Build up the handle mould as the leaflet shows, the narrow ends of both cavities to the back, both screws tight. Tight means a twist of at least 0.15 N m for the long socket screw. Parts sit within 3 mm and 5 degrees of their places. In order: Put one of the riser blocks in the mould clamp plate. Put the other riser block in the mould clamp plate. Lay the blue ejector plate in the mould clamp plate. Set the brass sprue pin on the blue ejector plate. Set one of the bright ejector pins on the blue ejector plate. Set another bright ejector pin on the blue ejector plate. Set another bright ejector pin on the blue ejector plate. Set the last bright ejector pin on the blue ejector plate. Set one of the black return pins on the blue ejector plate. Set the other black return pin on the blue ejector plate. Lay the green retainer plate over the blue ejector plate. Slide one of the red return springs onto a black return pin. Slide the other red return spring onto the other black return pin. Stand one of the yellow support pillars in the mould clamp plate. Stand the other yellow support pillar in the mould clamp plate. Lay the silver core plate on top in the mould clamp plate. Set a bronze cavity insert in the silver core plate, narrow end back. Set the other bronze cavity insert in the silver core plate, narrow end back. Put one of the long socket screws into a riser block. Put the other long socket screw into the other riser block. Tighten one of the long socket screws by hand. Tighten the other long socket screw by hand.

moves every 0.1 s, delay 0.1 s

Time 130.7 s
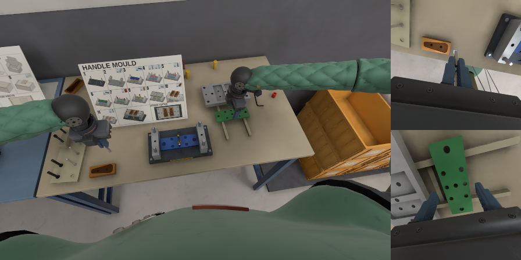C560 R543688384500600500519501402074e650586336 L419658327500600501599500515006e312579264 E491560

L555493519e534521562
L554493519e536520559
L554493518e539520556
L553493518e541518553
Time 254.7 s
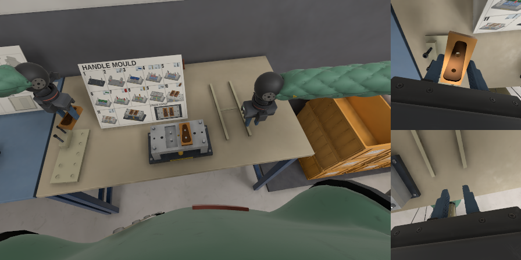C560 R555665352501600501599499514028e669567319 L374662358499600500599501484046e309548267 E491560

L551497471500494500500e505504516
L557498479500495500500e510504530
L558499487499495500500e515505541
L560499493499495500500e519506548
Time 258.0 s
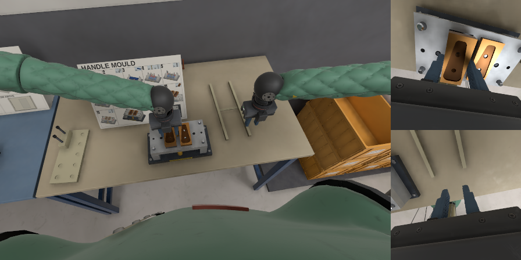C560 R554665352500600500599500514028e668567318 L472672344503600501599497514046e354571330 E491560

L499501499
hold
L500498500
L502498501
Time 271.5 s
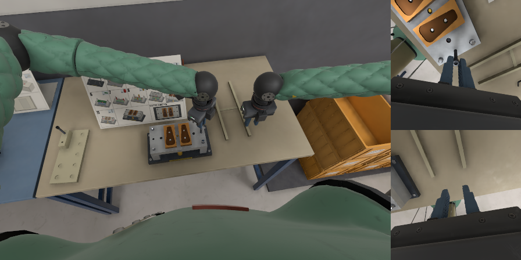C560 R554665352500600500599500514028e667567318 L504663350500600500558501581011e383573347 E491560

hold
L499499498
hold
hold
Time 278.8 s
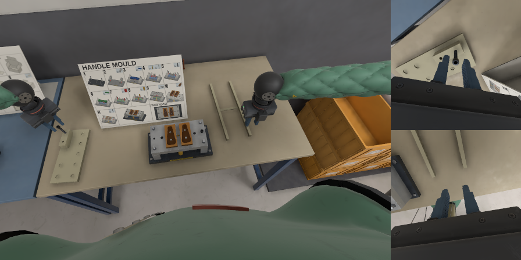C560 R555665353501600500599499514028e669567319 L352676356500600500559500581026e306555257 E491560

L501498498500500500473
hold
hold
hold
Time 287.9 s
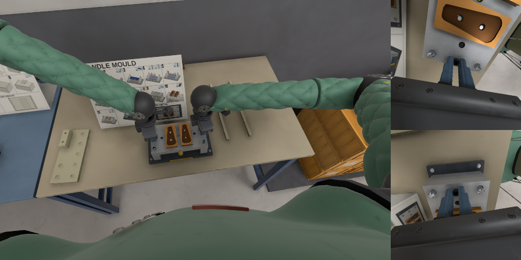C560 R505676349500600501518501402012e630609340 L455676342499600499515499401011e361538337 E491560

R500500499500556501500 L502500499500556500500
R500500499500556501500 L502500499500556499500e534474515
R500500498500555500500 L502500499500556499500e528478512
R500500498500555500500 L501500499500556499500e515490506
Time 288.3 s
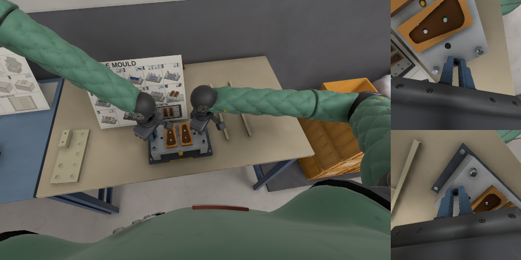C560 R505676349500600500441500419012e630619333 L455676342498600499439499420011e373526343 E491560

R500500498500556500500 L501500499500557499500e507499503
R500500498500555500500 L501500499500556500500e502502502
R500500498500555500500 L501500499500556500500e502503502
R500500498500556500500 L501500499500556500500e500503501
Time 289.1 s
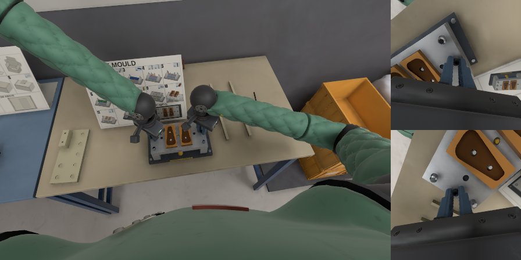C560 R505676349500600500420500561012e625640316 L455676342498600500423499563011e376523344 E491560

R500500498499524500500 L501499499500524499500e478523491
R500500498500509500500 L501499499500509499500
hold
hold
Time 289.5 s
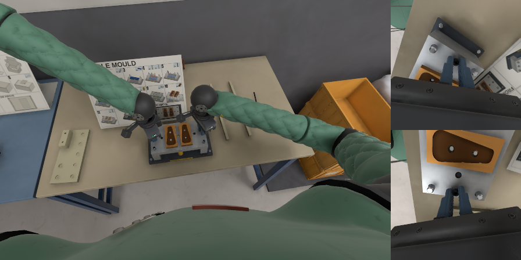C560 R505676349500600500448500585012e625641315 L456676342499600501451499587011e369531341 E491560

R501500498500499500512 L501499499500500500512
hold
hold
R500499499
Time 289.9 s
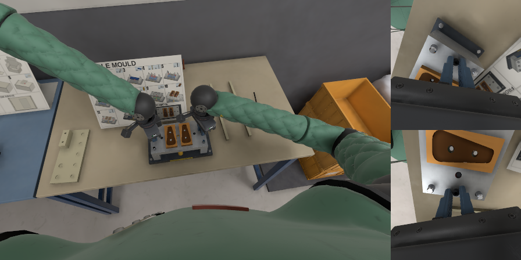C560 R505677349500600500449500586024e625641315 L455676342499600500452499588013e369530341 E491560

R500498499500497500500 L500499499500497500500e495508498
R499498499500485500500 L500500499500484500500e470534485
R499499499500470500500 L500500498500470499500e451563471
R498499500500461500500 L497500498500461500500e455563469
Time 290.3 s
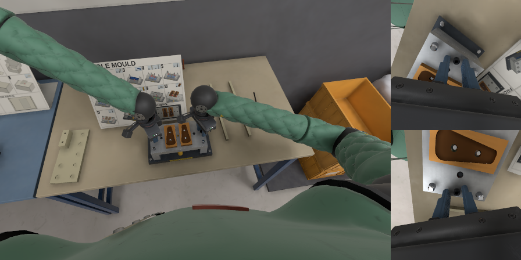C560 R505677349500600500445500584024e624640316 L455676342499600500448499586023e363536339 E491560

R498498499500458500500 L496499499501458500500
R500499499500454500500 L499499499501453500500
R502498499500449500500 L502499498501449500500
R502499499500446500500 L502499498501446500500
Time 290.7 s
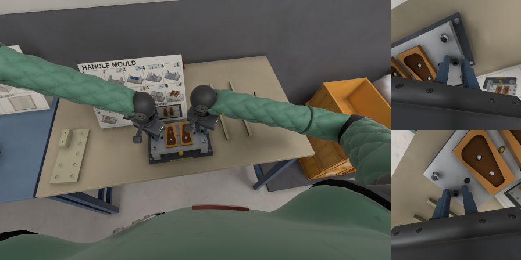C560 R505676349500600500405500532024e628631324 L456676342499600500407499536023e350555328 E491560

R501499499500445500500 L501499499501445500500
R499499499500445500500 L500499499500445500500e492524488
R499498499500445500500 L499500499500445500500
R500498499499445500500 L500499499501445500500
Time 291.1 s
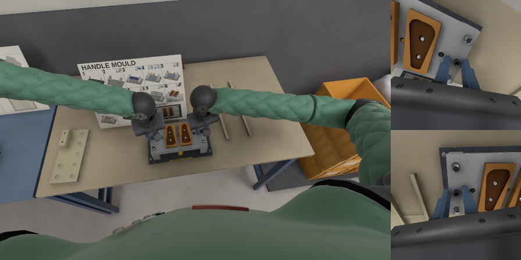C560 R505676349501600500410501456024e629622331 L455676342499600500409499459023e344566322 E491560

R500499499499445500500e500475518 L500499498501445501500e494523490
R500499499500446500500 L500499498500446501500
R500499499500445500500 L501499499500445500500
R500499498500444500500 L500500499501444500500e496522488
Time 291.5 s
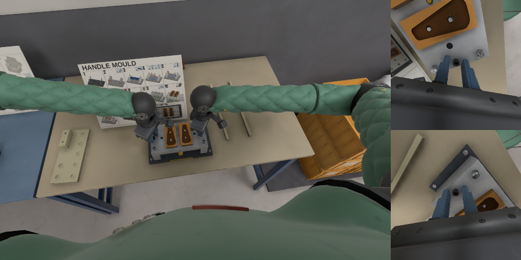C560 R505677349501600500469501405024e630612339 L456676342499600499466499406023e342576317 E491560

R500498499500445500500 L500499499501445500500
R500498499500444500500 L501499498501445500500
R500499499499446500500 L500499498500446500500e499521489
R500498499499445500500 L500499499500445500500
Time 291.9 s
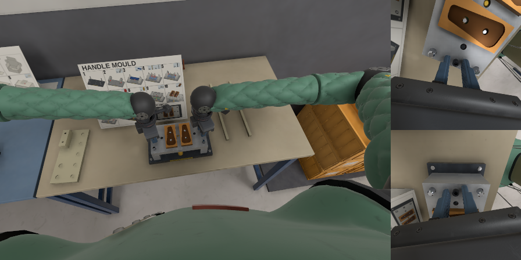C560 R505677349500600501548501412024e629603344 L456676342499600499544499410023e340585311 E491560

R500498499500445500500e494477515 L500499499501445500500
R500498499500445500500 L500499499501445500500
R500499499500445500500 L500499499501445500500e501520489
R500499499500445500500 L500500499500445501500
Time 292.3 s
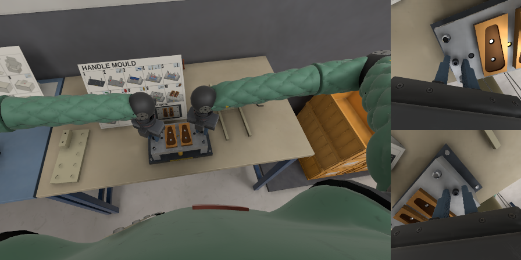C560 R505677349500600501596500473024e628593350 L456676342500600499595500470023e338594305 E491560

R500499499500445500500 L501499499500445500500
R500498499500446500500 L501499499501446500500e501520488
R501498499500444500500 L500499498501444500500
R501498499500449499500e490478513 L500499499501449500500
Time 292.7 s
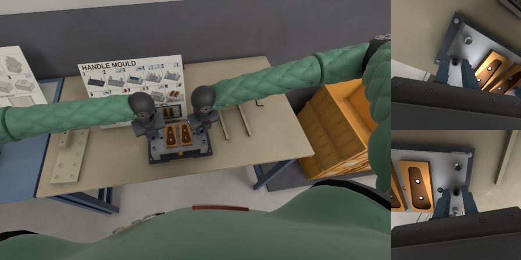C560 R505677349499600500586501551024e625585355 L456676342500600500588500548023e339602300 E491560

R500499499500455499500 L500499499500455500500
R499499499500468500500 L500499499500468500500e504511495
R500498499500484500500 L499500499501484501500
hold
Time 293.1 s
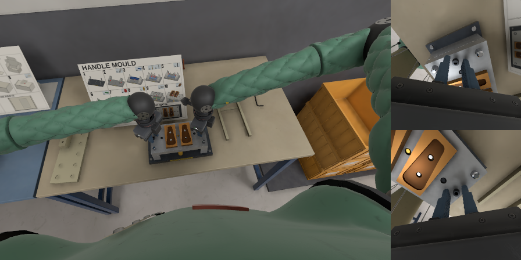C560 R505677349500600500539500592024e623577359 L456676342500600500543500590023e339610295 E491560

L501499499500500500500
hold
R501499499500500500476 L500499499500500500476
hold
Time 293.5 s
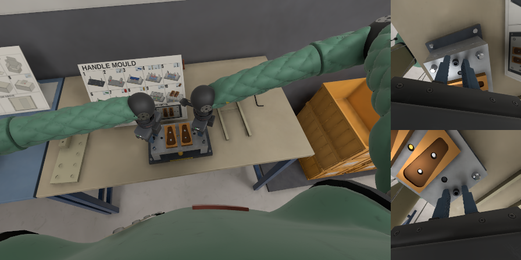C560 R505676349500600500536500593024e622577359 L455676342500600500539500592023e339610295 E491560

hold
hold
hold
hold
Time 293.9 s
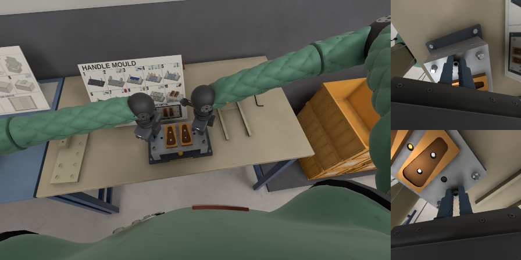C560 R505676349500600500535500594012e623577359 L455676342500600500539500592012e339610295 E491560

R500499498500509500500 L501498499500509500500
R500499498500524500500 L501498499500523500500
R500499498500538500500 L501498499500538500500e499485512
R500499499500548500500 L501498499500548500500
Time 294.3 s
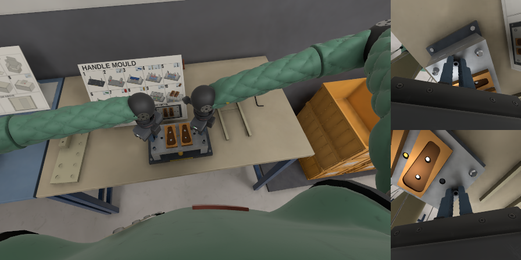C560 R506676349500600500556500583012e624579358 L455676342500600500558500581012e339608295 E491560

R500498499500553501500e505520491 L501498499500553500500e499479516
R500498499500555501500 L500498498499555500500
R500498499500555500500 L500498498499555500500e501478516
R500498499500555500500 L500498498499555500500
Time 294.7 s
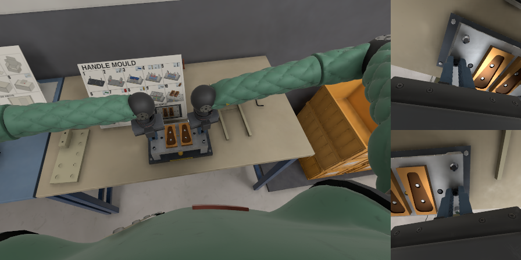C560 R505676349500600500598500521012e626586354 L455676342500600500598500517012e338600301 E491560

R500498499500555500500 L500498498500555500500e503478516
R500498499500555500500 L500498498500555500500
R500498499500555501500 L500498498499555500500
R500498499500556500500 L500498498499555501500e504478517
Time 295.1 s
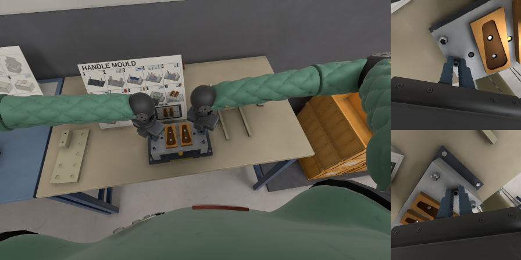C560 R505676349500600500584500445012e628596348 L455677342500600500581500442012e338591306 E491560

R500498499500556500500 L500498498500555501500
R500498499501556500500e500520489 L499498499500556500500
R500498499501554500500 L499498499499555500500
R500498499500555500500 L499498499500556501500e507476517
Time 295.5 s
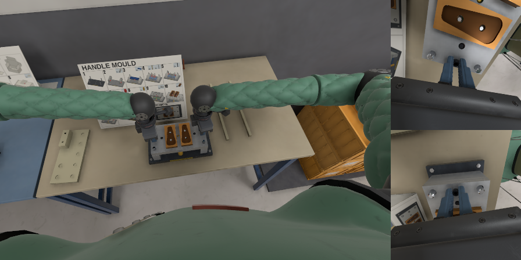C560 R505676349500600500518500402012e630605343 L455677342500600499514499401012e340583312 E491560

R501498498500555500500 L499498499500554501500
R501498498500555500500 L499498499500555500500
R500498498500554500500 L499498499500554500500e508478514
R500498498500555500500 L499498499500556501500
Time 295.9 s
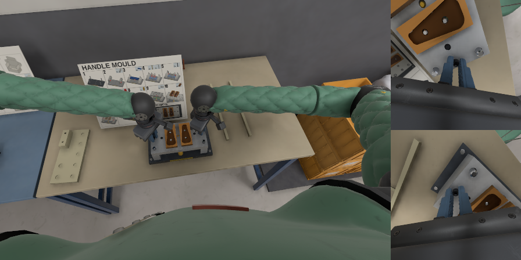C560 R505676349500600500442500418012e630614336 L455676341500600499439499421012e342573318 E491560

R500498498500555500500e496521486 L499498499500555501500
R500498498500556500500 L500498500500555500500
R500498498500556500500 L500498500500555500500e513475516
R500498498500555500500 L500498500500556500500
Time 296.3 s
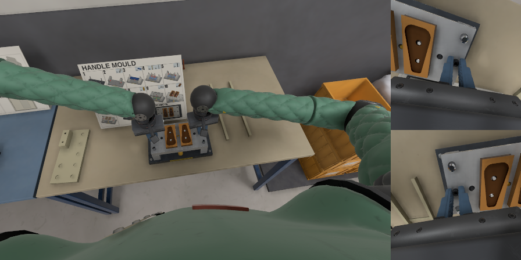C560 R505677349500600500401500486012e629624329 L455677341499600500401499489011e345564323 E491560

R500498498500554500500 L500498500500555500500
R500498498500556500500 L500498500500556500500
R500498498500552500500 L500497500500552500500e509488508
R500498498500544500500e491520485 L500497500500545500500e504496503
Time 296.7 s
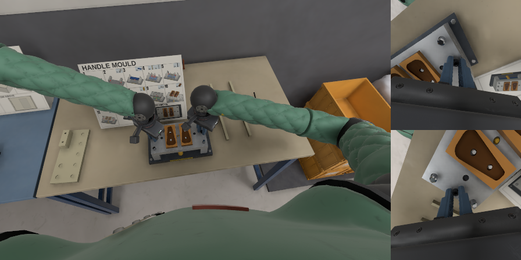C560 R505677349500600500415500553012e627635320 L455677342499600500417500556011e351554329 E491560

R500498498500531500500 L500497500500531500500
R500498498500515500500 L500497499501515500500
L500497500501504500500
R500498498500500500500
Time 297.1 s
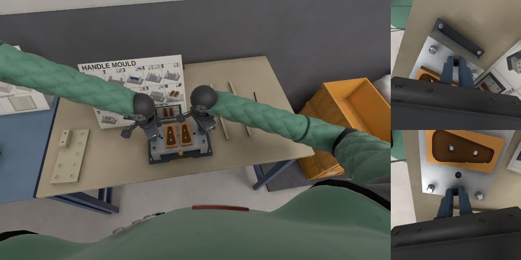C560 R505677349500600500449500586012e625641315 L455677342500600500451499587011e352551330 E491560

hold
hold
R500498498500499500512 L500497500500500500512
hold
hold
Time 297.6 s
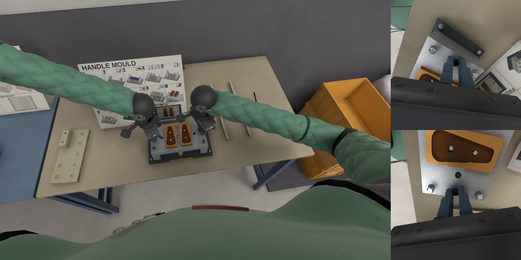C560 R505677349500600500449500586012e625641315 L455677342500600500452500588015e352551330 E491560

hold
hold
hold
R500499499500492500500 L500499499500491500500
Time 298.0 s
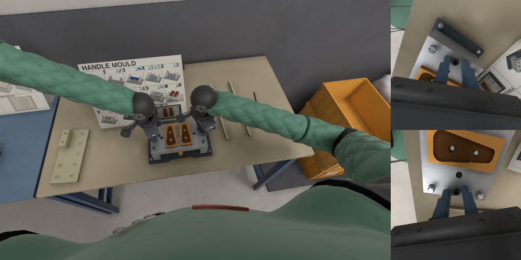C560 R505676349500600500448500586024e625641315 L455676342500600500452500588023e351551330 E491560

R500498499500477500500 L500499498500476500500
R500498499500462500500 L500499498501462500500
R500498499500451500500 L501499498501452500500
R500499499500447500500 L500499499500447501500
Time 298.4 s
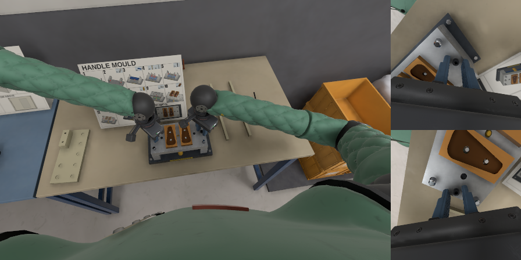C560 R505676349501600500419500559024e626636319 L455676342499600500421499562023e349556328 E491560

R499499499500445500500 L500499499500445501500
R500499499499445500500 L500499499501445500500e492524488
R500498499499445500500 L500499498501445500500
R500498499500445500500 L500499498501445500500
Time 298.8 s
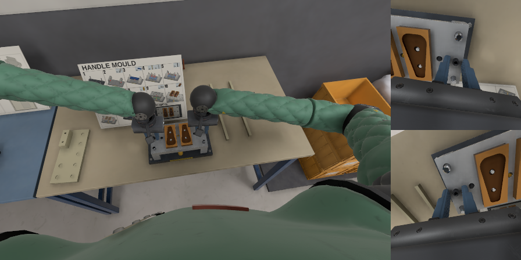C560 R505676349501600500401501483024e629626328 L455676342499600500401499487023e345566322 E491560

R500498499500445500500 L500499499501446500500e495522489
R500498499500445500500 L500499499501445500500
R500499499499445500500e500475519 L500499499500445500500
R500499499499445500500 L500500498500445500500
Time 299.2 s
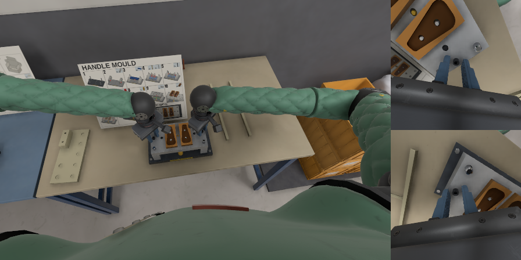C560 R505676349501600501443501418024e630616335 L455676342499600500440499420023e341575317 E491560

R500498499500445500500 L500499499500445500500e498521489
R500498499500445501500 L500499498501445500500
R500498499500446500500 L500499499501445501500
R500499499500445500500 L501499499500445500500e499521489
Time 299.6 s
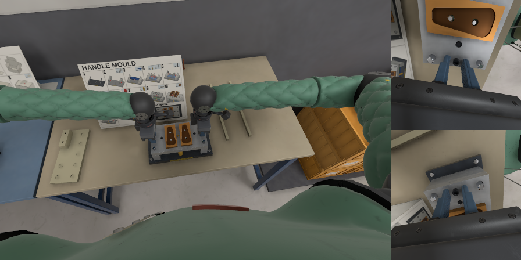C560 R505676349500600501520501402024e630607342 L455676342499600499516499401023e339585311 E491560

R500499498500445500500 L501499499500445500500
R501499499499445500500 L500499499501445500500
R500499499499446500500e494477515 L500499498501446500500e501521489
R500498499500445500500 L500499499501445500500
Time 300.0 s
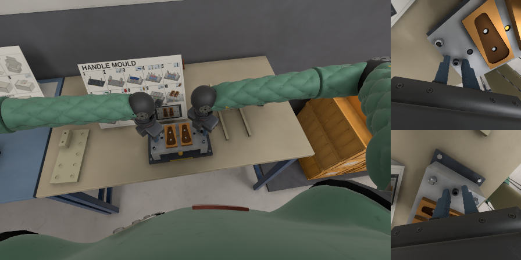C560 R505676349500600500584500446024e629598347 L455676342500600499583500444023e338594305 E491560

R500498499500446500500 L500499499500446500500
R500498499500445500500 L500499499500446500500e503520489
R500498499500444500500 L501499499501444500500
R500499499500445500500 L501499499501445501500
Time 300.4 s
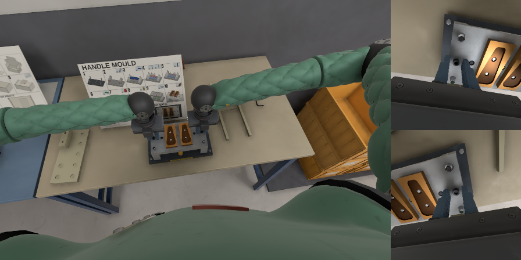C560 R505676349499600500597501524024e627589353 L455676342500600499598500520023e338602299 E491560

R500499499500446500500e490477513 L500500499500446500500e505521489
R501499499500449500500 L500499499501449500500
R500498499500455500500 L500499499501455500500
R500499498500468500500 L501499498500468500500e504512494
